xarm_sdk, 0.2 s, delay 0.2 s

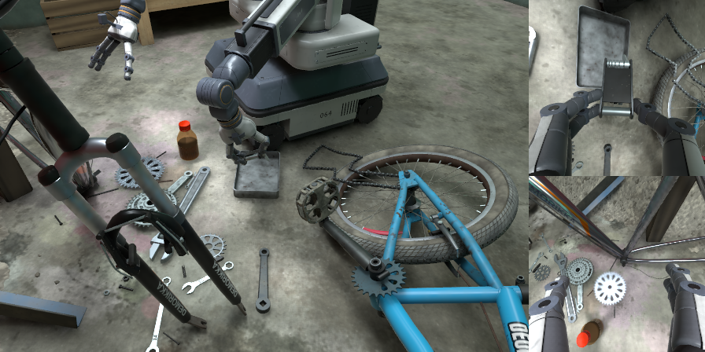R 639 68 336, 56 36 -74, 49 -87 -6, 126, tips 0 -75 145, 12 74 147, -12 74 147. L 358 418 175, -38 -8 -92, -85 43 32, 36, tips 0 27 145, 12 -27 146, -12 -27 146. Camera 681 1176 821, -32 -68 -66, -90 43 0
right.set_servo_cartesian([639.4, 67.7, 335.9, -175.6, -41.9, 26.2])
right.set_gripper_position(850)
right.move_thumb(0.0, -75.4, 145.4)
right.move_index(11.5, 74.0, 146.8)
right.move_middle(-11.5, 74.0, 146.7)
left.set_servo_cartesian([358.1, 418.2, 175.1, 161.0, -13.3, -112.4])
left.set_gripper_position(245)
left.move_thumb(0.0, 26.6, 144.5)
left.move_index(11.5, -26.9, 146.4)
left.move_middle(-11.5, -26.8, 146.0)

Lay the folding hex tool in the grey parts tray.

right.set_servo_cartesian([642.6, -31.9, 348.1, -179.2, -40.4, 16.6])
right.move_thumb(0.0, -75.2, 145.5)
right.move_index(11.5, 73.9, 147.0)
right.move_middle(-11.5, 74.0, 146.2)
left.set_servo_cartesian([330.2, 377.0, 139.0, 162.8, -22.7, -126.7])
left.set_gripper_position(148)
left.move_thumb(0.0, -5.8, 130.0)
left.move_index(11.5, 1.1, 135.5)
left.move_middle(-11.5, 0.2, 137.0)
